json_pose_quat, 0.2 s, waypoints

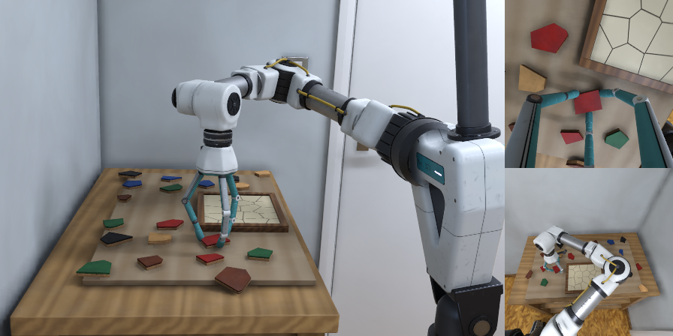R 483 -194 27, 0 0 -100, -97 25 0, 47, tips 0 -29 200, 26 15 200, -26 16 200. Base. Camera 546 936 476, -12 -96 -25, -99 11 4
{"arm": {"position": [0.483, -0.194, 0.027], "rotation": [0.001, -0.613, 0.790, 0.002], "gripper": 0.047, "thumb": [0.000, -0.029, 0.200], "index": [0.026, 0.015, 0.200], "middle": [-0.026, 0.016, 0.200]}, "base": [0.000, 0.000, 0.000]}

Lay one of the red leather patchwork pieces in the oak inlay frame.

{"arm": {"gripper": 0.031, "thumb": [0.000, -0.024, 0.198], "index": [0.020, 0.011, 0.198], "middle": [-0.020, 0.012, 0.198]}}
